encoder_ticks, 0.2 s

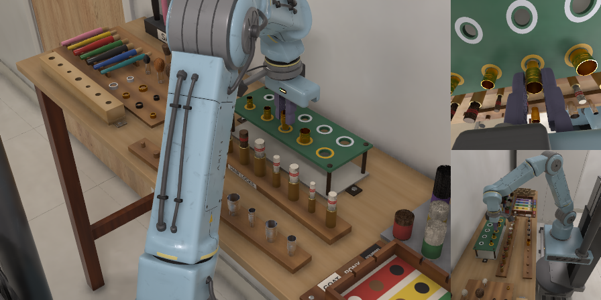R joints -30 23 0 96 -20 71 11, 489 250 104, 0 0 -100, -1 -100 0, 16. Torso joints 403. Base. Camera -193 -477 765, 48 64 -60, 78 -63 -5
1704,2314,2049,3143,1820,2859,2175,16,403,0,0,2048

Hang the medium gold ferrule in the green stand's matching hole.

1704,2317,2050,3150,1824,2845,2179,10,403,0,0,2048
